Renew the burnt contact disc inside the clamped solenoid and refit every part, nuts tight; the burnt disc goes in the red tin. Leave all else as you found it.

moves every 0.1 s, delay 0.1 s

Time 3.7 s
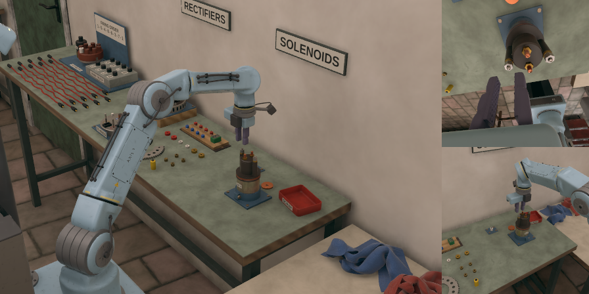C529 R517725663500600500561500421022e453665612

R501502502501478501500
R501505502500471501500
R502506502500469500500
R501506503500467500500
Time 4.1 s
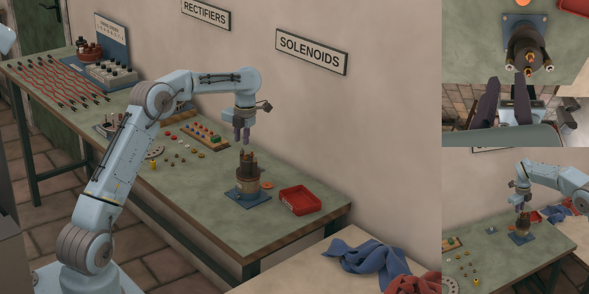C529 R517726663500600500582500442022e455665611

R501506503500467500500
R501506503500468500500
R501505502500472500500
R500505501500478500500
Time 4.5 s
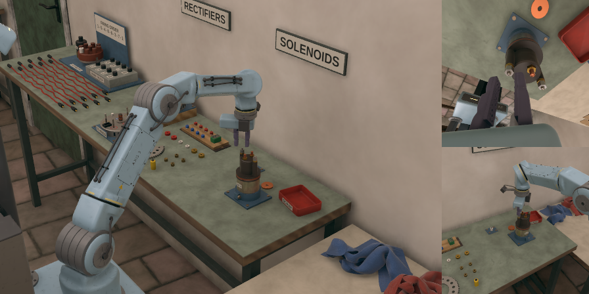C529 R518728665500600500599500489022e458666610

R499507501500486500500e505501497
R499509501500493500500e505501498
R499509500
R498507500
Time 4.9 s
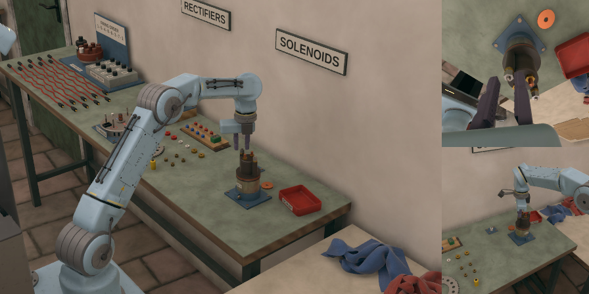C529 R518731665500600500599500512022e460666609

R498503500500500500500
R499501500
hold
hold
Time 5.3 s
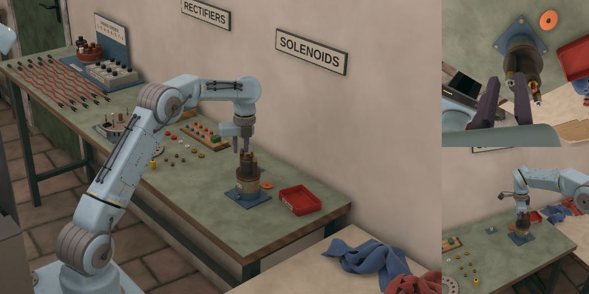C529 R517733665500600500599500513022e460666609

R500500500500500500478
hold
hold
hold
hold
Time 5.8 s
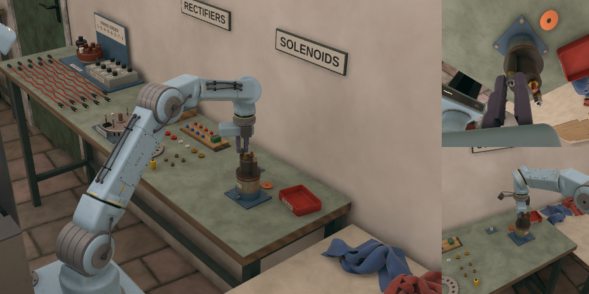C529 R517733665500600500599500513012e460666609

hold
hold
hold
R501499500500495500500
R501499500500490500500
